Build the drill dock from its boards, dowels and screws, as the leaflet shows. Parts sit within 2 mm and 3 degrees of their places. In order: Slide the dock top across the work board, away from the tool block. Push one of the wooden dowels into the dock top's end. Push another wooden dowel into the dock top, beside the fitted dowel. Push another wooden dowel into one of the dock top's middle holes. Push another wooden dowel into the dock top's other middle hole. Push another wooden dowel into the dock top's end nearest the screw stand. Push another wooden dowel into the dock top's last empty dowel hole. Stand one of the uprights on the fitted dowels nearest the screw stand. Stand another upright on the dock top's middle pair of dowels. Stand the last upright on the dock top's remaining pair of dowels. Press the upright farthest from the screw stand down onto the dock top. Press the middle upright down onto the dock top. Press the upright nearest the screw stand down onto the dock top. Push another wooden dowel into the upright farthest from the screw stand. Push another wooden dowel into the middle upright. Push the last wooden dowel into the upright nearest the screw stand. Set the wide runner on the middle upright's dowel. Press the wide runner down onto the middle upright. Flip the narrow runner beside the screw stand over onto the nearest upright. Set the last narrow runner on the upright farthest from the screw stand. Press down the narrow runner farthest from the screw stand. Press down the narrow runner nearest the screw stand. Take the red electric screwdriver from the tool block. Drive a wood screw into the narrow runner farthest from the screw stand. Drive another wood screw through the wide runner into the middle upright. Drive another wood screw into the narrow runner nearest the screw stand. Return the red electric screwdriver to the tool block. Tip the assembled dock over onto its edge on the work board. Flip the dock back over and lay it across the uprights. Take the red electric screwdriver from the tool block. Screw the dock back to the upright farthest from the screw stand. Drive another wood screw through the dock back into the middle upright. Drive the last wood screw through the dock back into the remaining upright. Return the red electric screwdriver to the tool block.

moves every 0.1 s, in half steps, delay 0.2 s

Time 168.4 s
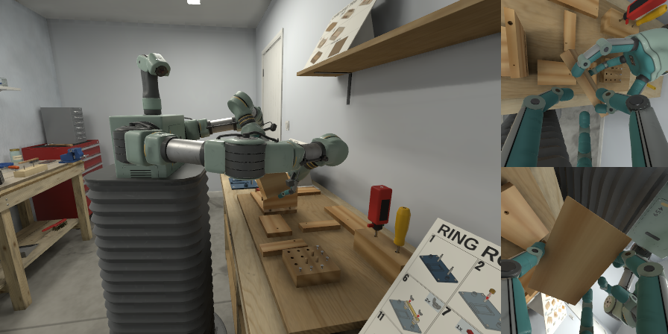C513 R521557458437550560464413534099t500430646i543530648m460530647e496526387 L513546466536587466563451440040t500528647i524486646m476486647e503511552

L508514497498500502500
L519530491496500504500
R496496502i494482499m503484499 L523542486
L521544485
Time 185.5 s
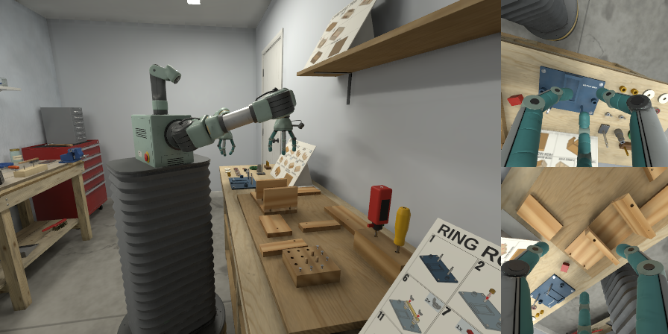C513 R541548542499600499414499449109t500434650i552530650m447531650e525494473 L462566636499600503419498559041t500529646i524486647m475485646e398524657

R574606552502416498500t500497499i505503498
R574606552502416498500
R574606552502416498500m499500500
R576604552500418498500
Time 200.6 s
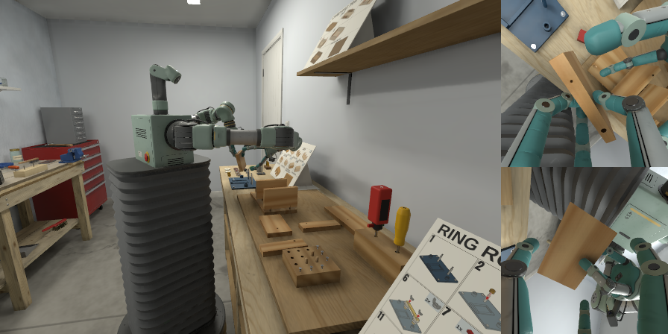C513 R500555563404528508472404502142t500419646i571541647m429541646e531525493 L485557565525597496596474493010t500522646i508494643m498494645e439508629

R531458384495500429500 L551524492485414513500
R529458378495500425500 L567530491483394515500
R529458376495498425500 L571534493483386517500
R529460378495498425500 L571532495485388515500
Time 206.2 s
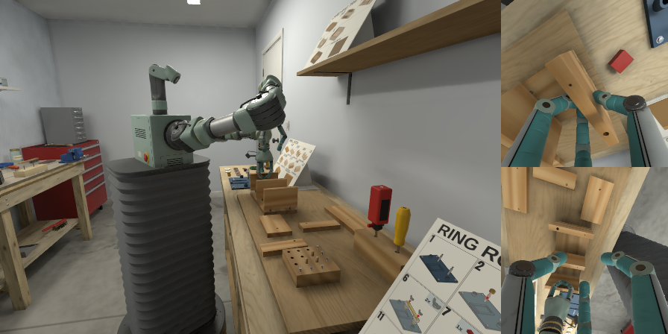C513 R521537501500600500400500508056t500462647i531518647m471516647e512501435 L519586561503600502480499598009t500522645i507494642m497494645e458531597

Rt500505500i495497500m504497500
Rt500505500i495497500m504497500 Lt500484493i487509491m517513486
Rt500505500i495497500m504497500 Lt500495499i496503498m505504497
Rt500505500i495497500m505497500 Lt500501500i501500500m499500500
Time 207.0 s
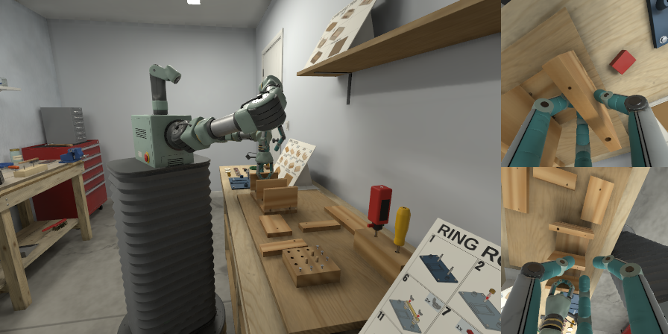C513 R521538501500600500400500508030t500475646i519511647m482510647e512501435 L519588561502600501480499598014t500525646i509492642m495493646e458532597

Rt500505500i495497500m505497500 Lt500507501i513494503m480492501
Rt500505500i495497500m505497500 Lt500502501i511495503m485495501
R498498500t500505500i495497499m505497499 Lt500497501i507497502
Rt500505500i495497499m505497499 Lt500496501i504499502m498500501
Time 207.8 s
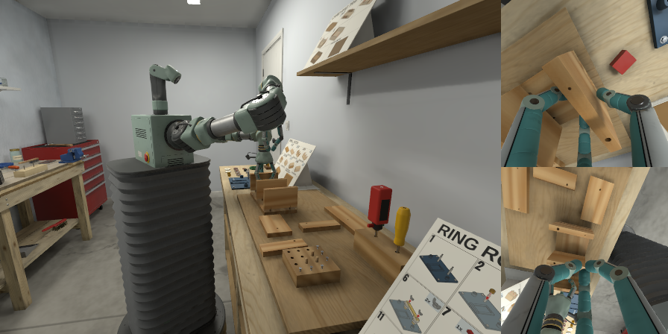C513 R521537501500600500400500508004t500488647i508505647m493504647e512501435 L519588561502600501480499598042t500529647i525486647m475485647e457532597

Rt500505500i496498499 L496408500
Rt500502499m503498498 L496398500
Rt500504497i493496496m507496496 L496402500
Rt500505497i492496496 L496418500
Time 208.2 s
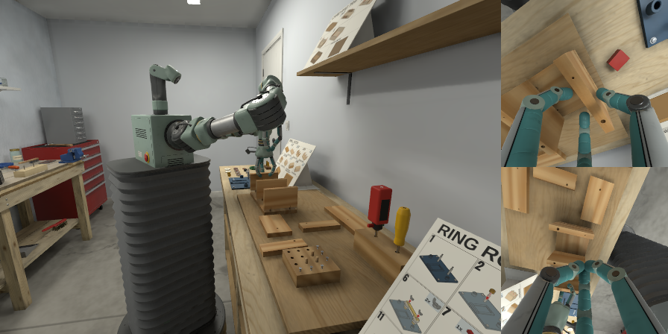C513 R521537501500600500400500508000t500492648i507504648m494504648e512501435 L519579561502600501480499598042t500529647i525486647m475486647e458527597

Rt500505498 L494446500
hold
hold
hold
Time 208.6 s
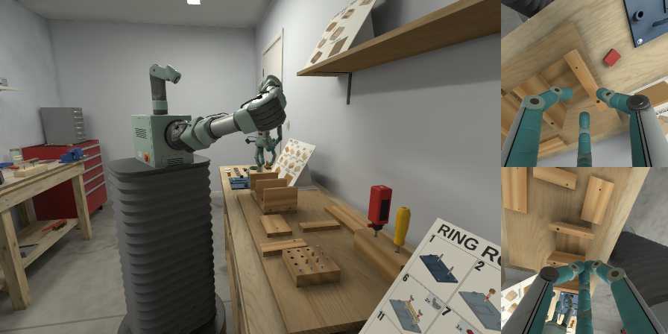C513 R521537501500600500400500508000t500492647i506503648m494503647e512501435 L519566561502600501480499598042t500529647i525486647m475486647e458517597

Rt500504498i494496496
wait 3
Rm506496497
hold
hold
B500500499
B498496489
Rt500504498 B495490473
Ri494497497 L496496496 B491483455
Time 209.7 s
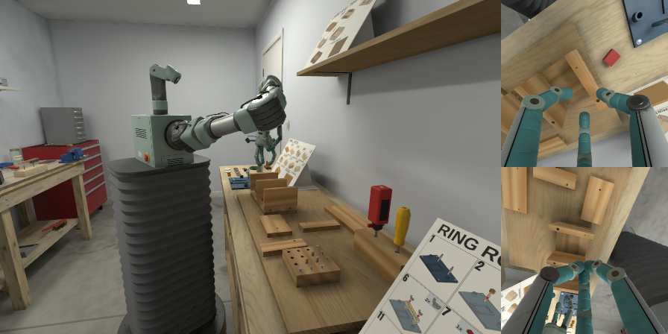C513 R521537500500600500400500509000t500492647i507503647m494503648e512501435 L519566561502600501480499598042t500529647i525486647m475486647e458516596

B488478441
B485475433
Rm505497497 B485474431
Ri495497497 B486476435
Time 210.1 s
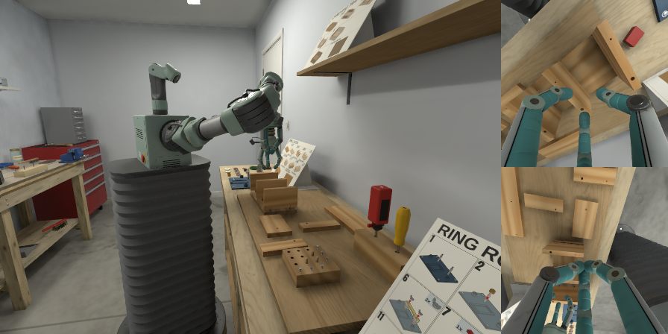C513 R518537476500600500402500522000t500492647i507503647m494503648e502501416 L525566536502600501494500600042t500529647i525486647m475486647e467516582

B489480444
B492485459
B496492477
Rt500503498
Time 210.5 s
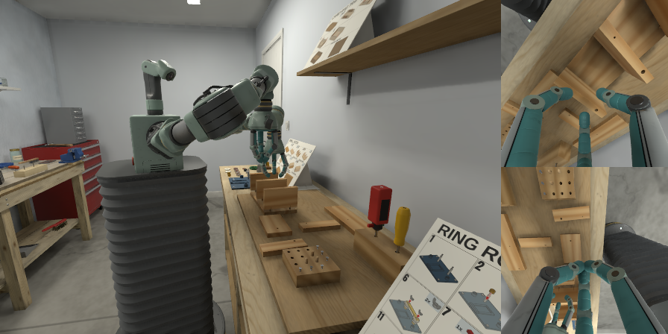C513 R509538444500600500408500539000t500492647i507503647m494503648e483501388 L527566502502600501511499599042t500529647i525486647m475486647e478516558

hold
hold
Rm505497497
hold
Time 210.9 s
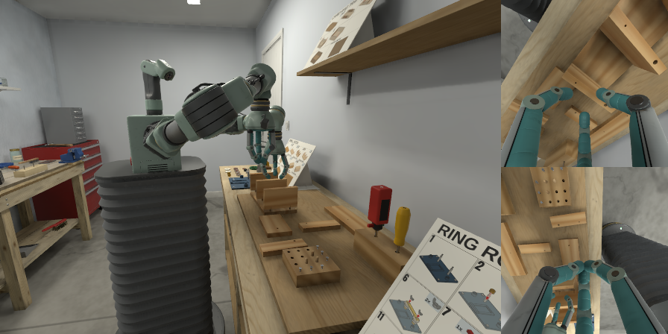C513 R508537442500600500409500541000t500491647i507503647m494503647e478500382 L527566499502600500513500599042t500529647i525486647m475486647e480516553

hold
hold
hold
R497498508 L495498508t500499500i499501500m501500500
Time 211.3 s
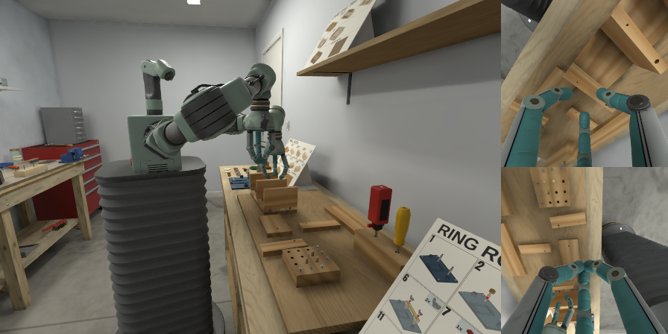C513 R508538440500600500409500541000t500491647i507503647m494502647e478501382 L526566498502600501513499599042t500529647i525486647m475486647e480516552

R500502524 L490498521500504498500t500495500i495503500m505503500
R505510546 L483500539502506494500t500495500
R510520583m504497497 L473502572505512490500t500495500i495503500m505503500
R514528615500502500500 L464506602507516486500t500495500i495503500m505503500
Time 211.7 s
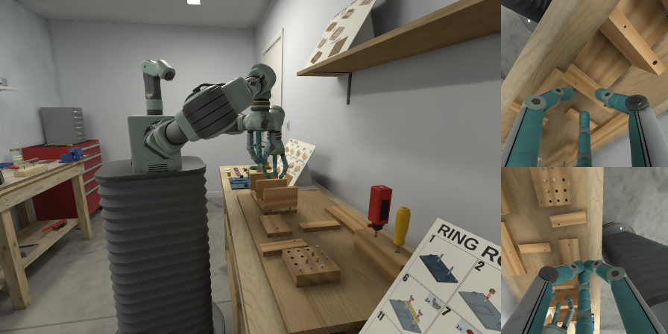C513 R509538442500600500409500541000t500491647i507503647m494502647e478500382 L526566500503600500514499599036t500526647i523487647m477487647e480516553

R518532636 L457506623507518486500t500495500i495503500m505503500
R520534644 L454508631507520484500t500495500i495503500m505503500
R520536644502502500500 L452506629507520484500t500495500i495503500m505503500
R518536642 L453506627507520484500t500495500i495503500m505503500
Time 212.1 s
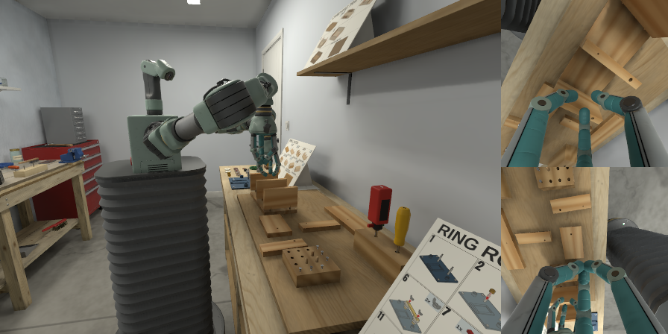C513 R512542459500600499409500541000t500491647i507503647m494502647e489496393 L522567515510599503522495597023t500520647i517491647m483490647e479517570

R518536640502502498500i496497497e573498626 L453506627509520485500t500495500i495503500m505503500
R520536642502502498500e565498631 L453506627509520485500t500495500i494503500m505503500
R520536644 L454508629509520485500t500495500i494503500m505503500
R520536644502504500500 L455510627507520486500t500495500i494503500m505503500
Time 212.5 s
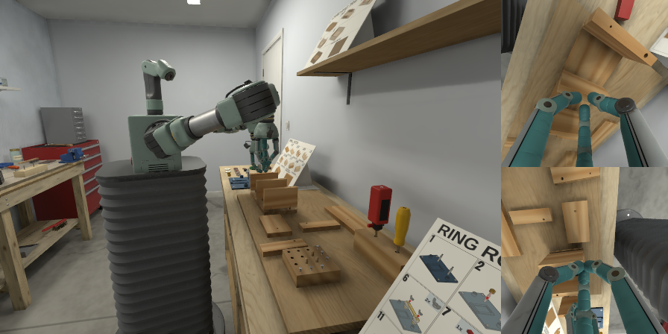C513 R516549482500600499409500542000t500491647i507503647m494502647e502495411 L515569536520598505532488594010t500513647i511494647m489494647e473518593

R520534644 L460518613507518488500t500495500i495503499m505503499
R520534642 L465526592505514490500t500495500m504502499
R520536642500502498500 L478522557505510492500t500488494i484509490m516509490
R520538640 Lt500493496i489506494m511506494
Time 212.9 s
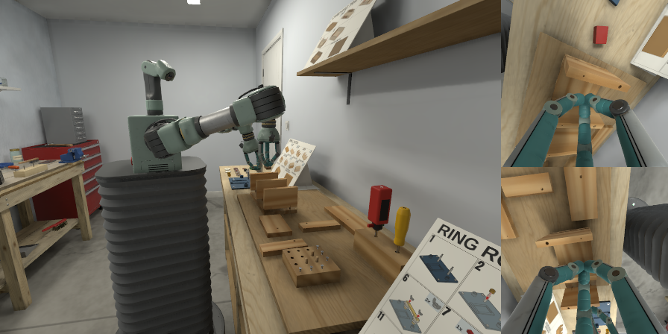C513 R520555505499600500410499544000t500491647i507503647m494502647e511495433 L509571556528596507541482589000t500508647i507496648m493496648e462519612

R520536640 L495502508t500496497i493504496m507504496
R520536638502502498500 Lt500496498m506504497
R520536638
R520536640502502498500
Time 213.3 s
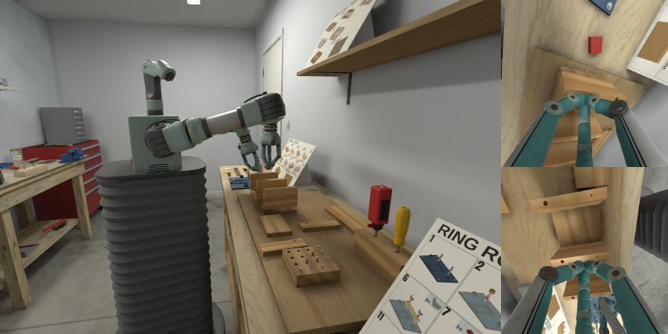C513 R524561528499600499410500544000t500491647i507503647m494502647e515498456 L508573561531595507543479588000t500508647i506497648m494497647e456521618

R520536640i495497497 Li494504496
R520536638500502498500
R517542622
R515544599
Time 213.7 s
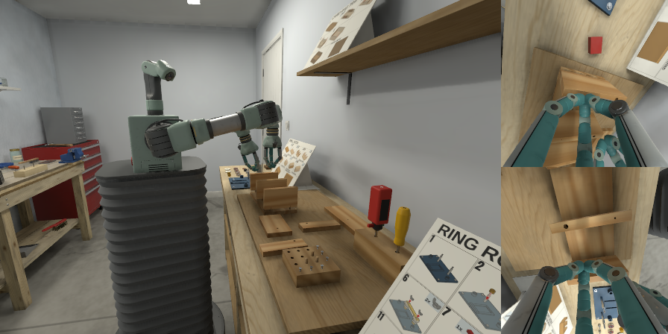C513 R528567551499600499411500545000t500491647i507503647m494502647e513503479 L508573561531595507543479588000t500508647i506497648m494497648e456521618

R509534563502502498500 Lm506503496
R504518530
Lt500496498
hold
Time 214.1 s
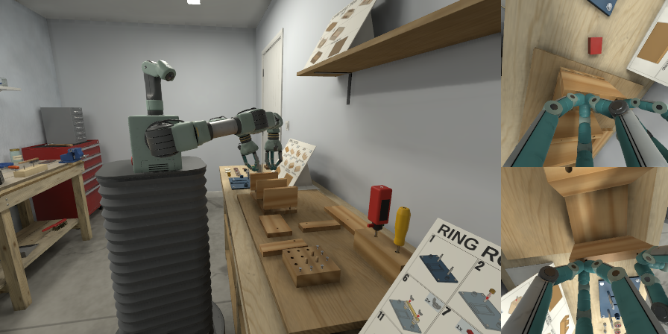C513 R531574567500600499411500546000t500491647i507503647m494502647e505510500 L508573562531595507543479588000t500508647i506497648m494497647e456521618

Li494503497
hold
Lm505503497
R498498496
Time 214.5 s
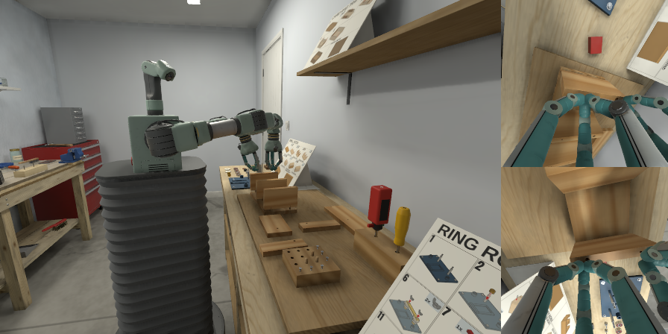C513 R531574567500600500411500546000t500491647i507503647m494502647e504511501 L508573561531595507543479588000t500508647i506497648m494497647e456521618

R499498492 L500498496
Rt500503498 L500498494
hold
Rm504498497
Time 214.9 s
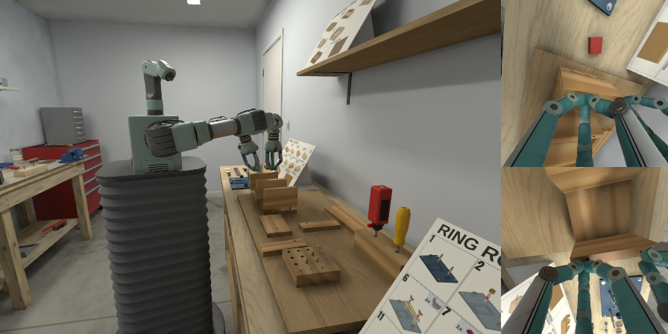C513 R531574567500600500411500547000t500491647i507503647m494502647e505511501 L508573561531595507543479588000t500508647i506497648m493497647e456521618

hold
hold
R496504494 L496502494
R497510490 L495508490500498500500
R497516490 L495516490
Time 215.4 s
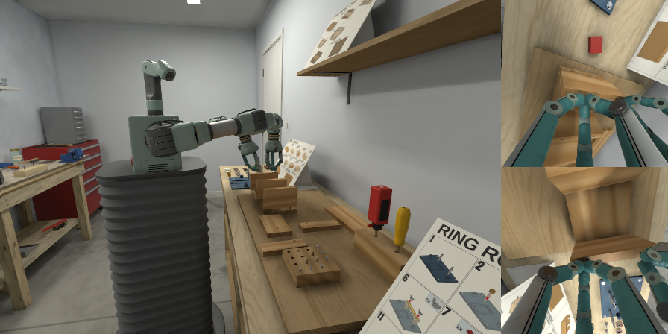C513 R531574567500600500411500546000t500491646i507503647m494503646e505511501 L508574561531595507543479588000t500508647i506497648m493497647e456521618

R497520490 L497520492
R496522494 L498524496
R496526496 L500526498
R496536496t500519489i477487482m524487482 L502532500i495502497
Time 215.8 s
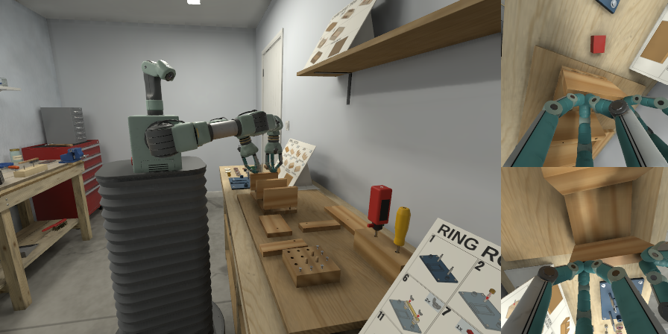C513 R531577566500600500411500546000t500491646i506502646m494502646e506512500 L508576560531595507543480588000t500508647i506497647m493497647e457523617

R498544496t500533475i462479459m538479459 L506538500500500502500t500496497
R498550496t500540464i457476441m544476441 L508544501t500496497
R498552498i457476442m543476442 L508546501t500480487i478511483m525514480
R498548498t500499502i500501502m500501502 L508542503t500466474i463520461m540522457
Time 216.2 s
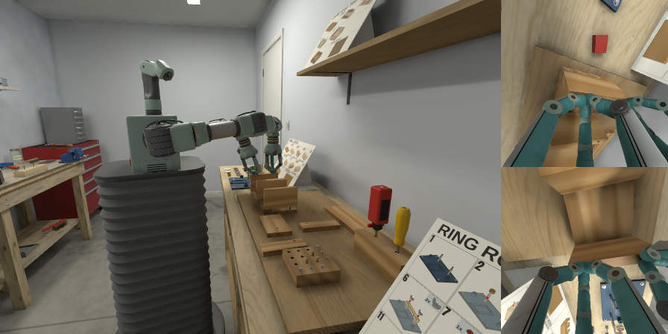C513 R531579565502600501412501547000t500493645i505502645m495502645e506514500 L507578560532595507543479588000t500509647i504498645m492497647e457525617

R498544498498498504500t500500502i500500502 Lt500464471i461522455m542523451
Ri499500502m501501502 Lt500468476i463520462m539521459
Rt500502501 Lt500471479i466519468m536519465
Rt500503499i496499498m504499498 Lt500474483i470517474m532517471
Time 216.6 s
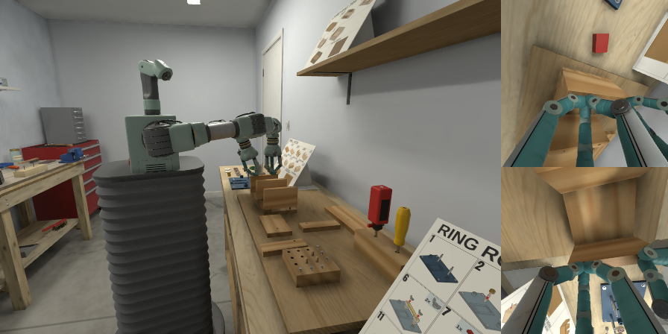C513 R531580566502600501411501546000t500493646i505502646m494502646e506515500 L508580559533594507543479588000t500507645i503499644m494498646e457527617

Rt500519488i476487481m525487481 Lt500477487i473515480m529515477
Rt500532474i462478457m539479457 L504534504t500481490i477513484m525513482
Rt500538465i457476443m543476443 L506540504t500485493i482510489m521510487
L506544504
Ri458476444m542476444 Lt500484492i482511488m522511485
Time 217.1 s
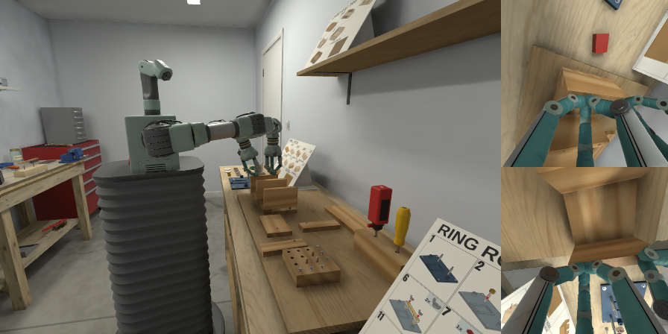C513 R531580565502600501411501546000t500494645i505503645m495502645e506515500 L508580559533594507543479588000t500507646i503498644m493498647e457527617

Rt500536467i458476445m542476445 Lt500483491i481511487m523512483
Li480512486m524512482
Lt500482490i479512485m525513481
Lt500481489i478513484m526513480
R498534498 L506538504t500480489i477513483m527514480
R498516498500500502500 L502520502500500504500t500480488i476514482m528514478
R498494494 L500498498500500502500t500479487i475514481
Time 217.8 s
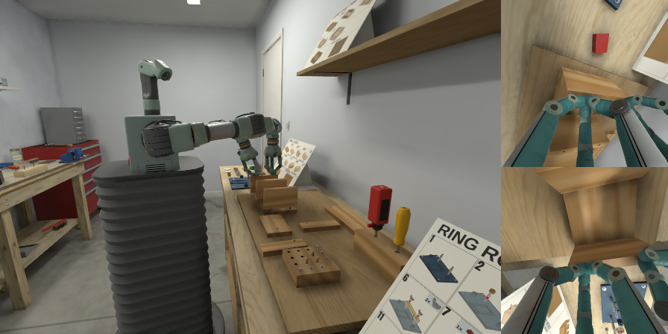C513 R531580565502600501411501546000t500495644i505503644m495502644e506516500 L508581560533594507542478588000t500507646i503498644m493498647e457527617

R501472484500500500500 L501476490i475515481m529515477
R504454466 L504456474t500478487i474515480m530515476
R511446431500500500500 L509446434t500476485i473516477m530516475
R516454395 L514450395i472516475m531516473
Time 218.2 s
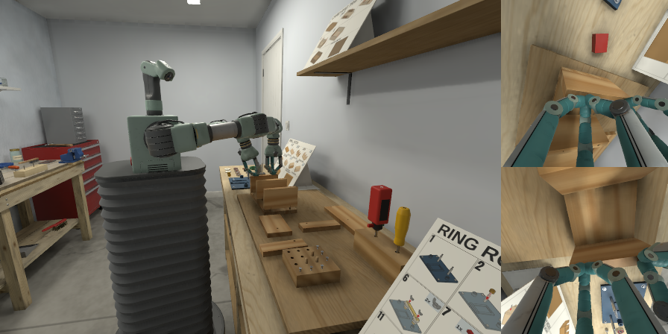C513 R532580565502600500411501546000t500495644i504503645m495503645e506515499 L509580559532595507543479588000t500507646i504498646m494498647e457526617

R526466368500500502500 L524462367500500500500t500475483i471517474m532517472
R532478360500500504500 L530474360500500502500i470517473m532517471
R531494376 L531490374t500474482i470518472m533517470
R525508402 L525504400t500473481i469518471m534518469
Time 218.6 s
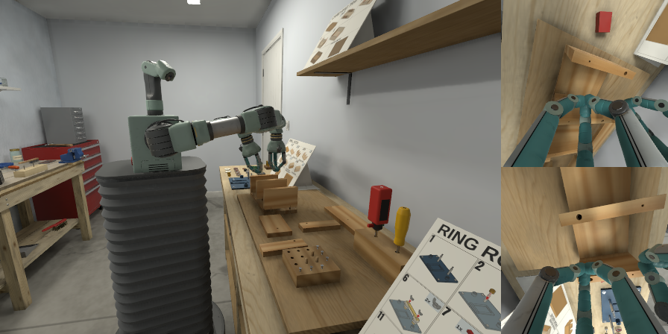C513 R535572549502600501411501546000t500495644i504503645m495503645e512508484 L511572544532594507543479588000t500507646i503498646m494498647e465521607

R514510439t500532472i461477453m540478453 L515508437t500476483i471517474m532517472
R504506470t500528477i465479462m535480462 L504506470498500500500t500482488i478513482m525513480
Rt500522483i471482471m530483471 Lt500488493i485508490m517509488
Rt500517488i477485479m524486479 Lt500495497i493503496m508505494
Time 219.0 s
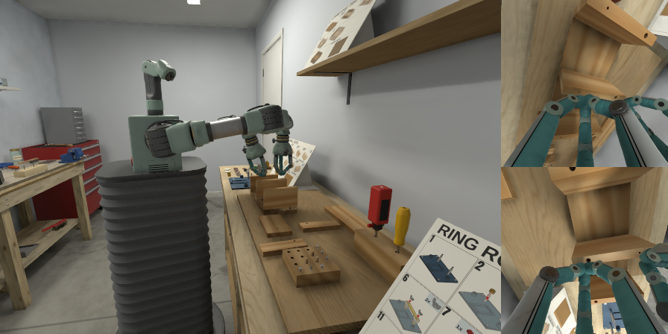C513 R539573533500600501411500546000t500495644i505503645m495503645e516507467 L515573528531595507543479588000t500507646i503498646m494498647e474520591

Rt500511492i484489487m517490487 Lt500498498i497500498m504502497
Rt500506496i491494493m509495493 Lt500498498i497500498
R498502500t500499499i500499499m501500499 L496500498
R496508500t500499500i501499500m500500499 L494506498
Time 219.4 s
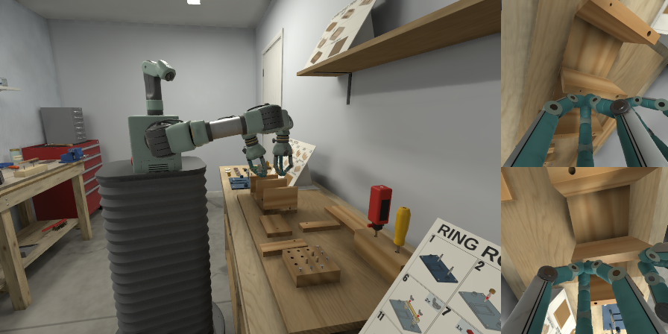C513 R539573533500600500411500546000t500492645i506502645m495502645e516507466 L515573528531595507543480588000t500509646i505497646m492498647e474520590

R494516502500502500500i500499499 L490512497
R494520502 L488516497502502500500
R494522502 L490518497
R496522502t500502499e501514508 L494520498e500526498
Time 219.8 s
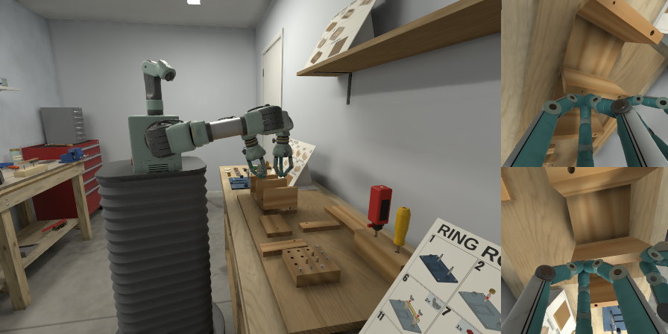C513 R539575533500600500411500546001t500490645i507502645m493503645e516508466 L515574527531595507543480588000t500509646i505496646m492498647e474521590

R496522500i498498499e503522510 L498522500m504503497e500526500
R496528500t500508496i490493494m511494494 L498524500e500520500
R496536502t500524484i471483474m529484474 L500528502e500512500
R496544500t500536470i460477451m540478451 L504534502i498500500e500512500
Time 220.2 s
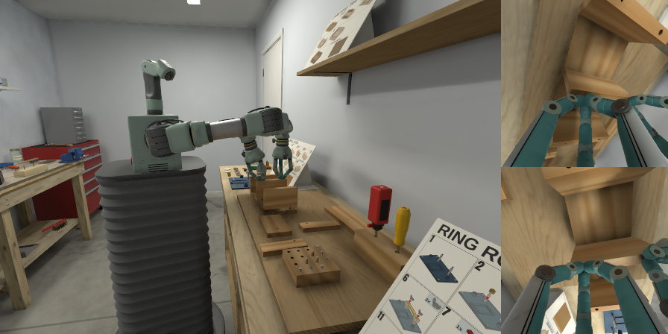C513 R538577533501600500412500547000t500490644i507502645m493502645e517509467 L514577527531595507544479588000t500509646i504497645m492498647e475524589

R496548500t500537469i459477448m540478448 L506540504t500480488i479511484m524512481e500520498
R496552500t500536469i459478448m540477448 L506544504t500466474i465519462m540521458e500524498
R496552500t500536469m540477448 L506544502t500462468i461522451m543522447
Ri458478448 Li461523451m543522448
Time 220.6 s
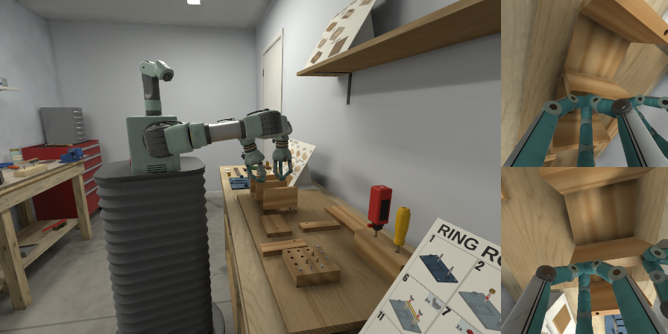C513 R538580533502600501412501547000t500493643i506500643m496502643e517512467 L514580527532594508543478588000t500508645i502498644m492500646e474524589

R496546500 Lt500466474i464523458m542520455
Rt500537469 Lt500470478i470523466m540517461
Lt500477483i485519479m537502470
Ri457478448m541477448 Lt500482487i491518483m531497477
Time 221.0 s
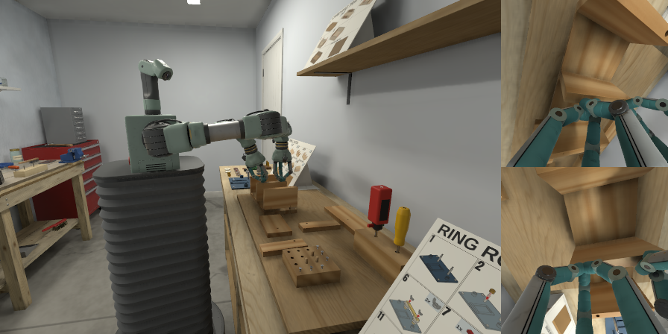C513 R538581533502600501412501547000t500493643i506501643m496502643e517513467 L516581529533594509542477588012t500497639i481498632m498520636e474525589

R502500498500500500500 L500500496500500500500t500482487i491519482m533497475
Li490520481m536498469
Lt500484487i490520479m538498466
Ri456478447m540476447 Lt500485487i490521478m538499465
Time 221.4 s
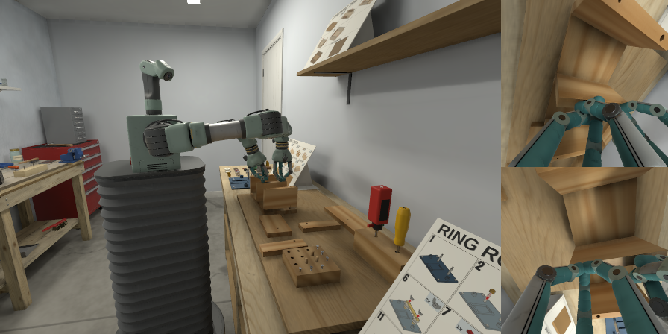C513 R538581533501600499412501547000t500494643i506500643m497502643e517513467 L517582530533594508542478588019t500491637i478498632m496521639e474525591

Ri456477446 Lt500515511i527501516m499478508
Rm541475446 Lt500516510i528501516
Rt500534470i458477448m539475448 Lm499480506
Rt500530476i462478458m536477458 L500502506
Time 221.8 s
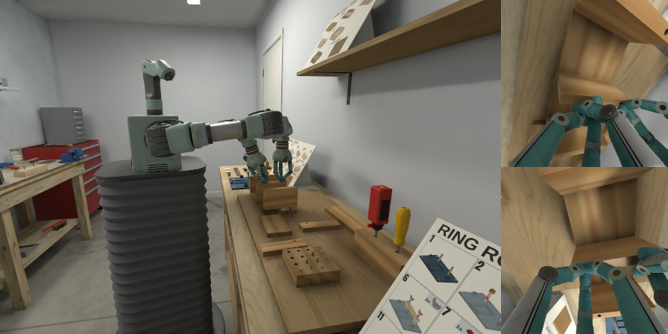C513 R539580533501600500412501547000t500495643i506502644m497503644e517512467 L516582528533594508542478588018t500489638i479494635m495517641e474525590

Rt500525481i467481467m531480467
Rt500520485i472484475m526483475
Rt500514490i479488483m519487483
Rt500509494i486492490m512491490
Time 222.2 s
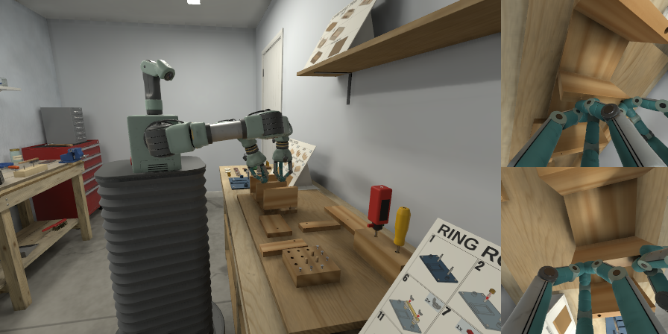C513 R539580533501600500412501547000t500494644i506502644m496503644e517512466 L516581528533594508542478588012t500492639i482493637m493514642e474525590

Rt500511493i485492489m514491489 Lt500512506
Rt500526481i468483468m531482468
Rt500537466i459477445m540476445 Li522504510m502485503
Rt500537467i458477446m540477446
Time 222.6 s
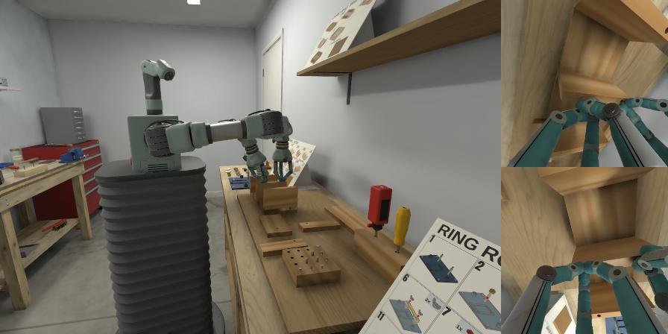C513 R539580533501600500412501547000t500492644i506501644m495502644e517512466 L516581528533594507542478588011t500493640i483493637m493513642e474525590

Li522504511
Rt500536468m540476447
Lm502486503
hold
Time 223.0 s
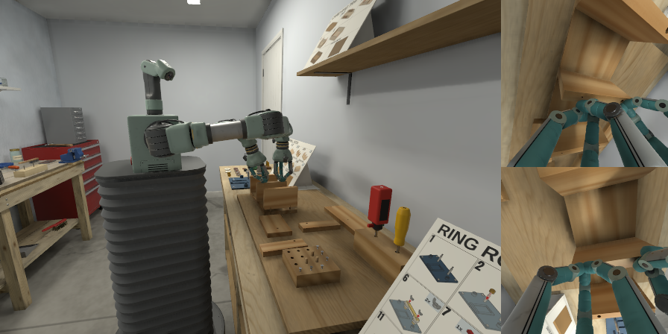C513 R539581533501600500412501547000t500494643i506501644m497503643e517512466 L516581528533594508542478588010t500494640i483493637m493513642e474525590

Rt500536468i457478447
Rt500537468m541476447 Lt500511507i522504511m502486503
Lt500511506m502486502
hold
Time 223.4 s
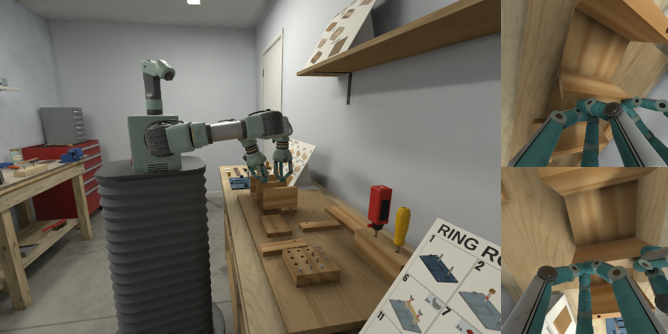C513 R539581533501600500412501547000t500494643i506501644m497503644e517512467 L516581528533594508542478588010t500494640i483493638m492512642e474525590

Ri457477446 Lt500511506m502487502
hold
Lt500511506
Li522503510
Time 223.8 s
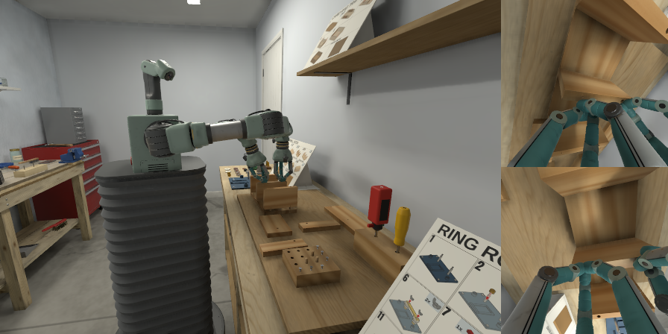C513 R539580533501600500412501547000t500494644i506501644m497503644e517512466 L516581528533594508542478588009t500495640i483493638m491512642e474525590

hold
Lm503488503
Lm503489502
Rm541475446
